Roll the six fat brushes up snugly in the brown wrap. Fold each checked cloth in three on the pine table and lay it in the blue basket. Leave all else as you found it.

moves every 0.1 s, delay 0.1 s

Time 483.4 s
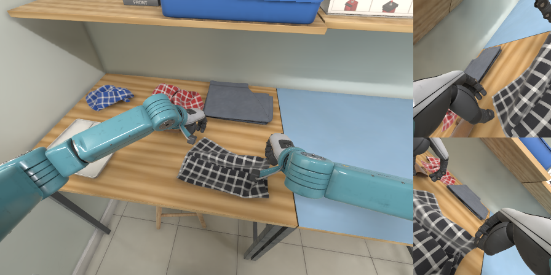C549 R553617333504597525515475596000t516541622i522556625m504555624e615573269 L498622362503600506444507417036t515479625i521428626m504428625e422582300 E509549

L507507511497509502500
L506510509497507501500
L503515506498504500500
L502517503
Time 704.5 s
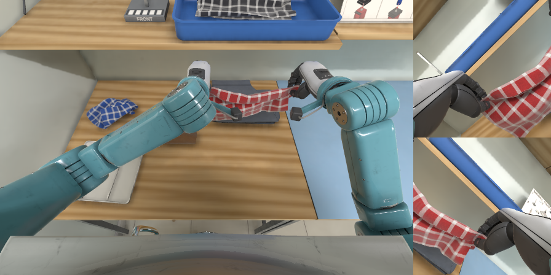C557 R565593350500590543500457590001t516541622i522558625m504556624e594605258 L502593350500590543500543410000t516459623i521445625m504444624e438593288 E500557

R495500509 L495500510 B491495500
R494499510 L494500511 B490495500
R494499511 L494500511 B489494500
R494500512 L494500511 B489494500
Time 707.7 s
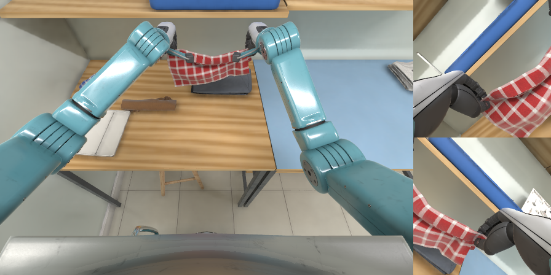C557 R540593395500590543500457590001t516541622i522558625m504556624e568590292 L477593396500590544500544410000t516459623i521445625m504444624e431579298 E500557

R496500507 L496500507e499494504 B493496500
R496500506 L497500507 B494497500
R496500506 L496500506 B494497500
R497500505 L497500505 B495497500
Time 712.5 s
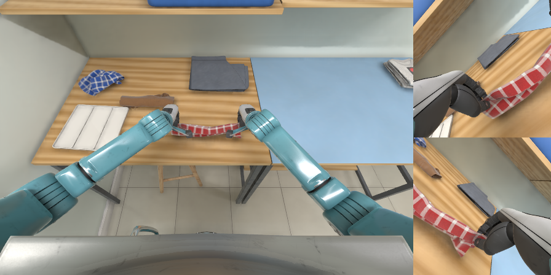C557 R539649356500599514500486599001t516541622i522558625m504556624e583606266 L475649355500599513500513401000t516459623i521444625m504444624e422600274 E500557

R500515481496500500500 L500515481496500500500
R500516481496500500500 L500515482496500500500i499512495m500504498
R500515482496500500500 L500516482496500500500t501485494i499512495
R501516483495500500500 L500516483496500500500
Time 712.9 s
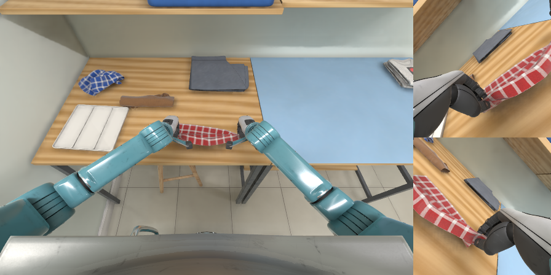C557 R539655348500600508500492600001t516541622i522558625m504556624e584608261 L475656347500600508500508400000t516459623i520445625m504445624e422602270 E500557

R501515484496500500500 L500515484496500500500
R500513486497500500500 L500513486496500500500
R499510489497500500500 L500510489
R500507493 L500506493
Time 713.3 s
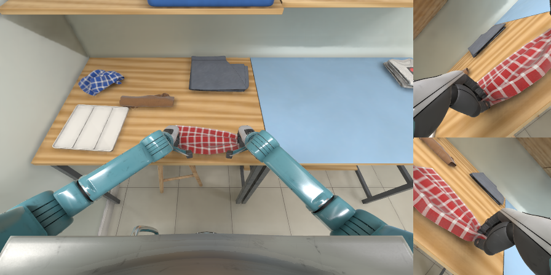C557 R539661342500600503500497600001t516541623i521558625m504555624e584609258 L475660342500600503500503400000t516459623i520445625m504445624e421604267 E500557

R500503497 L500503497499500500500
hold
hold
R500500499 L500500499m501503499
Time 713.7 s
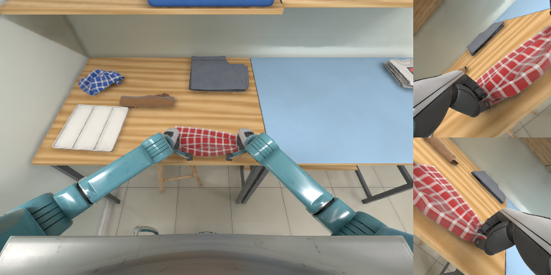C557 R539661341500600503500497600001t516541623i521558625m504555624e584609257 L475661341500600503500503400000t516459623i520445625m504445624e421604266 E500557

R500501498t501506498i499494498m500501500 L500500498t501492497i500507497m501499500
R500501498t500494501i499503500m500507501 L500500498t500505500i501496499m500493501
R500500498499500500500t500486501i500509500m500511501 L500501498t499513501i501489500m500489501
R500500498t500485501i500510500m500510501 L500501498t499515501i500488500m500489501
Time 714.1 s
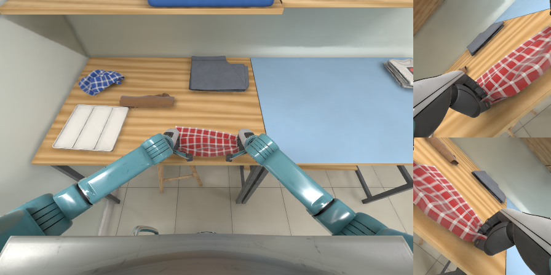C557 R539661341500600503500497600011t516536623i521561625m504562625e584609257 L475661341500600503500503400009t516463623i521441625m504439625e421604266 E500557

R500501498t500489501 L501500498i500491501m500494501
R500501498t500496501i500502501 L501500498t500505500m500498500
R500500498 L500501498t500501500
hold
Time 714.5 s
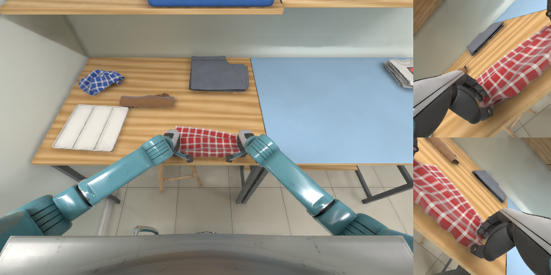C557 R539661340500600502500498600027t515526625i521567626m504568625e585609256 L475661340500600503500503400027t515474624i521432626m504433625e421604265 E500557

L500500500
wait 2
R500498500 L500496500
R500494500 L500492500499499500500
R500489501 L500487501e497496506
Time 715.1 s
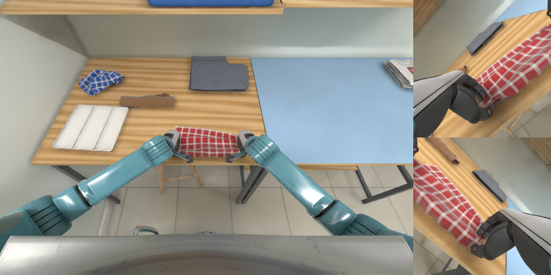C557 R539660340500600502500498600027t515526625i521567626m504568625e585609256 L475660339500600502501502400026t515474624i521432626m504433625e421604265 E500557

R500486502 L500483503
R500486503499501499500 L500484508500501501500
R500487505499502499500 L500487513
R499490510500504500500 L499493520500502500500
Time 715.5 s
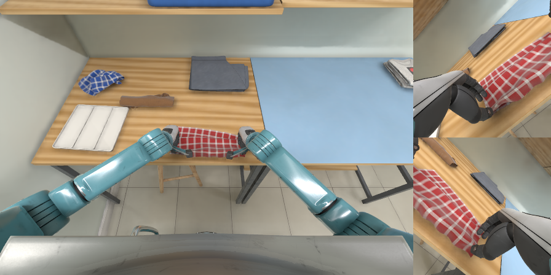C557 R539655341501600501501499600027t515526625i521567626m504568625e585608258 L476653343499600502500502400026t515474624i521432626m504433625e420602269 E500557

R499494513500506500500 L499498524
R499498514500507500500 L499500526500502500500
R499500515500507500500 L499500526500502500500
R499500516500507500500 L499499526500503500500
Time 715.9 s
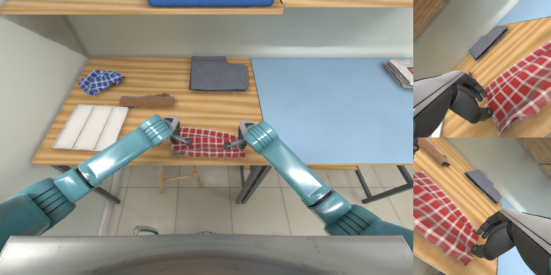C557 R539653346500600501510499600027t515526625i521567626m504568625e580608263 L475653352499600502497502400026t515474624i521432626m504433625e423599275 E500557

R499500516500508500500 L499500526500503500500
R500500515500508500500e492496514 L499500524500502500500
R500500513501506500500e497494514 L500500520500502500500
R500500509501504500500e499495511 L500500515
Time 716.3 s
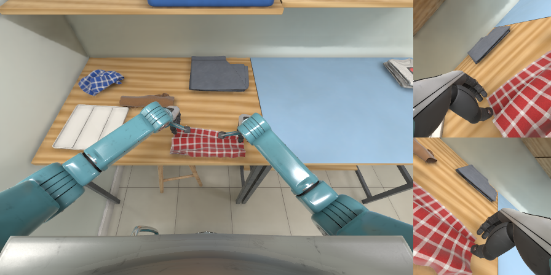C557 R539653353501600501521499598027t515526625i521567626m504568625e576606268 L475653363500600501493501400026t515474624i521432626m504433625e427596282 E500557

R499500506500503500500e500496508 L500499510
Re500498505 L499500505
hold
hold
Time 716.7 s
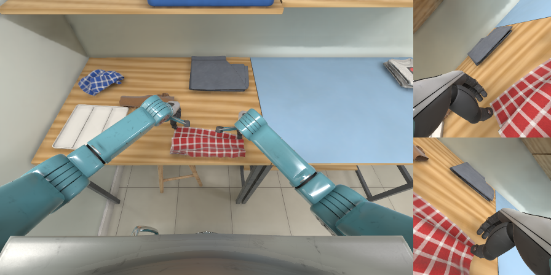C557 R538653355501600501524499597027t515526625i521567626m504568625e576605271 L475653366500600501493501400026t515474624i521432626m504433625e429595284 E500557

hold
R501501501t500507500i500493500m500495500 L500502499i500501500
R501503502m500489500 L500504500
R500505503500501500500i500492499 L501506500
R500507503t500505500i500495499m500495500 L501507500
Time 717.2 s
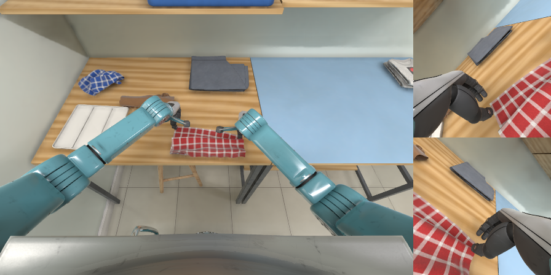C557 R539654355501600501524499597014t516531625i521561626m504561625e575605271 L475654366500600501493501400026t515474624i521433626m504433625e429595284 E500557

R500508504500502500500t500501500i500498500 L500509500
R500509505t500505498i500496499m500499499 L500510501501501499500
R500510505499501500500t499502500i500499500m500499500 L500511501
R501510504499501500500t500505499i500497499m500498500 L500510500
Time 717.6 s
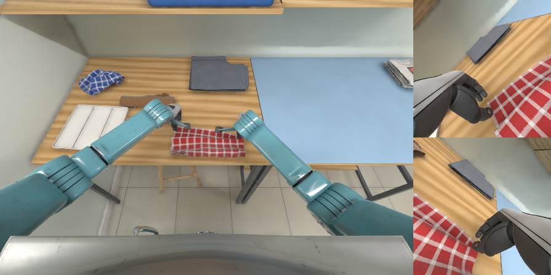C557 R539658357501600501526499596006t516536624i521556625m504557625e573605272 L475658367500600502492502400026t515474624i521433626m504433625e431596283 E500557

R501510503t501509497i500494498m501497499 L500510500
R501510501t500500501i500501500m501500500 L500511500
R500510499t499497501m500501500 L500510500
R500509498 L501508500
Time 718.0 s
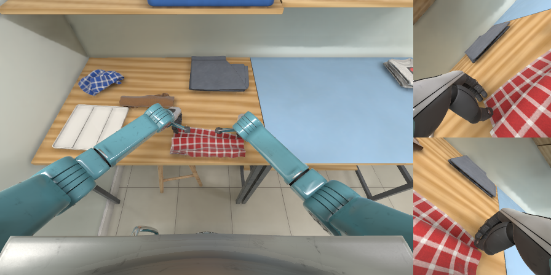C557 R539662358501600500527500596003t515538624i521556625m505556625e572604273 L475663367500600502492502400026t515474624i521433625m504433625e433596283 E500557

R500506498 L501506500
R500504498 L500504500
L499502500
hold
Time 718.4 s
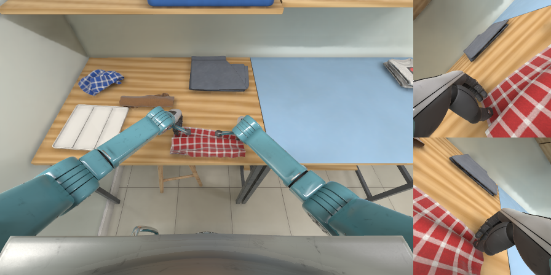C557 R539664357501600500527500596005t515537624i521557625m504557625e572605272 L475664367500600502492502400026t515474624i521433625m504433625e434597283 E500557

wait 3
R500501500
hold
R500502500
Rt500497500i500502500m500503500
R500501499t501496500
R500501498t501494501i500504501m500504501
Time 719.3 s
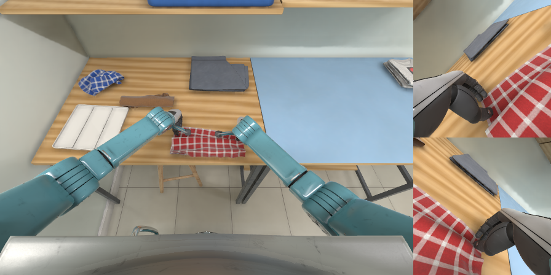C557 R539664357501600500527500596007t515536624i521558625m504559625e572605272 L475664367500600502492502400026t515474624i521433625m504433625e433597283 E500557

R500501497t501493501i500503500
R499501497t500492501i500504500m500503500
R499502497t500492501
Rt500492501i500504501m500504500
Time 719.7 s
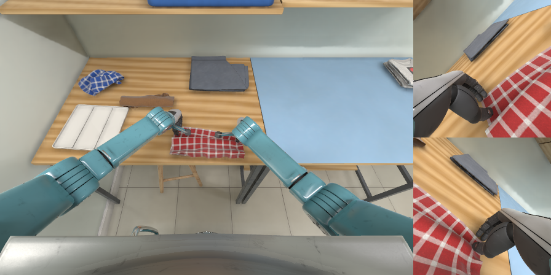C557 R539664356501600500527500596017t515531624i521562625m504562625e572605271 L475664367500600502492502400026t515474624i521433625m504433625e433597283 E500557

R500501497t500493500i500502500m500503500
R500501497t500491500i500503500m500504500
R499502497
R499501498i500502500
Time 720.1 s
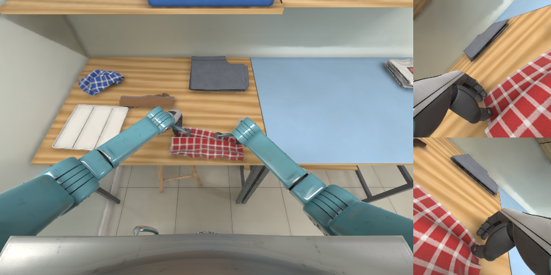C557 R539664355501600500527500596028t515524624i521566625m504567625e572606271 L475664367500600502492502400026t515474624i521433625m504433625e433597283 E500557

hold
Rt500498501
Rt500500501
R500502500
R500502500t500501500
Rt500502500
Rt500502500
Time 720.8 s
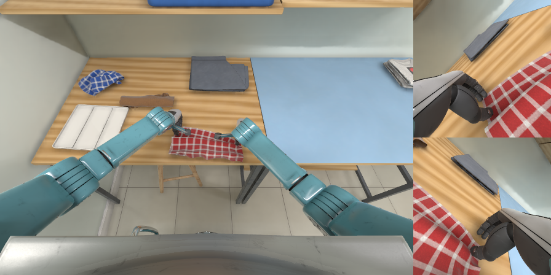C557 R538664355500600500527500596028t515524625i521567625m504567625e572606271 L475664367500600502492502400026t515474624i521433626m504433625e433597283 E500557

Rt500503500
R500502500499501501500
R501502500498501501500t501504500
R501502501497500501500
R501503501496500501500t501503500
R500502501496500501500t501503500
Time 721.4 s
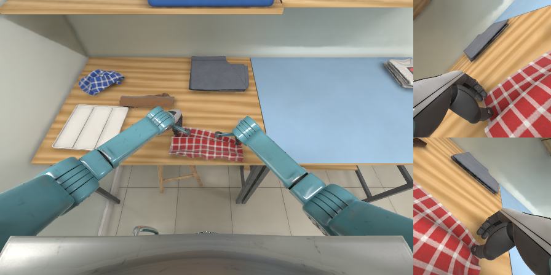C557 R538665355499600495528505596026t515526625i521567625m504567625e572605272 L475664367500600502492502400026t515474624i521433625m504433625e433597283 E500557

R500502501
Rt500502499
hold
hold
Rt500499500
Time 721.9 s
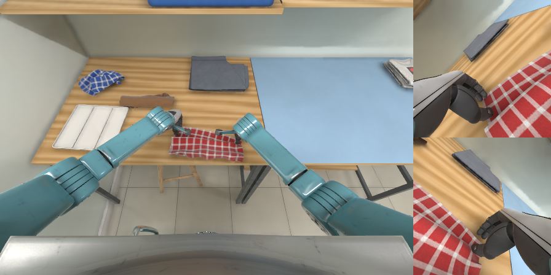C557 R538665355498600494527506596023t515529624i521566625m504567625e571605273 L475664367500600502492502400026t515474624i521433626m504433625e433597283 E500557

Rt500498500i500502500 L500501500
R500503499 L500502500
Ri500502501 L501504500
L501504501
R500504500 L500505500t501499500
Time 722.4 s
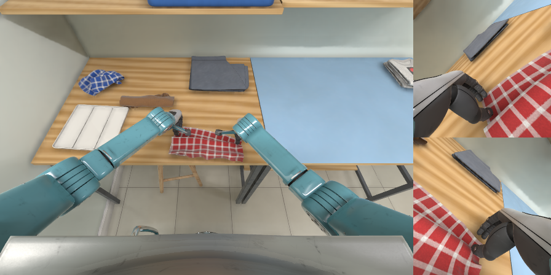C557 R538665355498600494527506596024t515527624i521566625m504567625e571605273 L475665367500600502492502400026t514474624i521433625m504433625e434597283 E500557

Lt501499501
L499504500t501498501
Ri501503501
R500504499 Lt502498500
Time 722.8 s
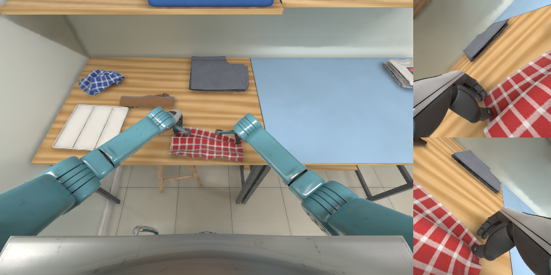C557 R538665355498600494527506596024t515527624i521566625m504567625e571605273 L475665367500600502492502400026t515474625i521433625m504433625e434596284 E500557

Ri501504501
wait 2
Ri500499500 L500504499t501496499i500502500
R500503499t500506499i500495499m500498499 Lt501492498i500505499m500502499
R499503498t501511498i499492498m500496499 L500504499t501486497i500508498m500504499
R499503497t501517495i499488496m500494498 L499503498t502482494i500511496m500506498
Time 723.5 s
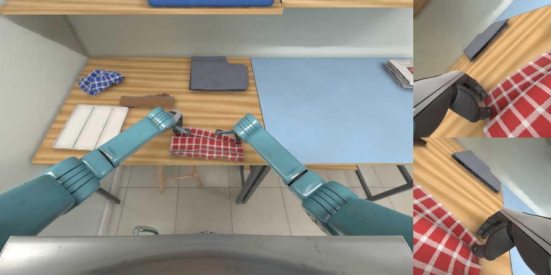C557 R538665355498600494527506596020t515530624i521564625m504566625e571605272 L475665367500600502492502400019t515469623i521437625m504434625e434597283 E500557

R499502497t501511497i500492498 L499503497t502485495i499509497
R500502498t501511496i500493498m500495499 Li499507498m500504499
R500501499t501507498 L500502498
R500502498t501507498i500494499m500497500 L499503498t501493498m500502500
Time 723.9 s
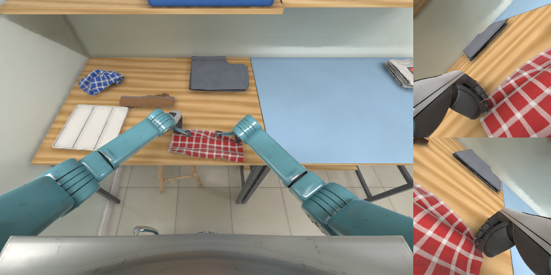C557 R538665354498600494527507596001t516541621i521556623m504560623e571605272 L475665366501600502492502400001t516458620i520443623m504440623e433597282 E500557

R499502498t501508498i500493498m500498500 L499504498i500506498m500502500
R499503498t501508497m500497500 L499504497t501492498i500507498m500502500
R499504497t501509497i499491497m500497500 L499504497t501492497m500502500
Rt501509497 L499504497t501492497i500508498m500502500
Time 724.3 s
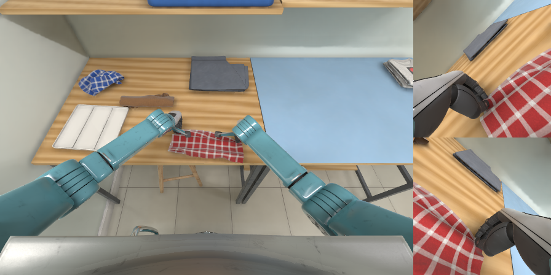C557 R538665354498600494528506596000t516542621i521556624m504557623e571605271 L475665366501600503492503400000t516457621i520443623m504442623e433598282 E500557

R500504497m500498499 L499505497t501491497m500502500
R500504496t501510497i499490497 L499505496i500509498
Rm500498500 Li500509497m500502499
L499505497t501490496i499510496
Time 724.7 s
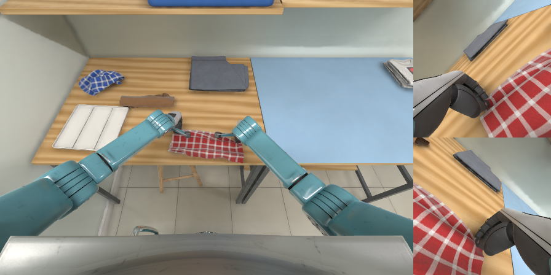C557 R538665353498600494527506596000t515543622i521556624m504555623e572606271 L475665365501600503492503400000t516457621i521443624m504444623e433598281 E500557

R500504498t502511496i499489496m501497500 Lt501489496m500502500
Ri499488496 Li499510497m500502500
Rm500497499
Li500511497
Rt502512495 Li500512496m500502499
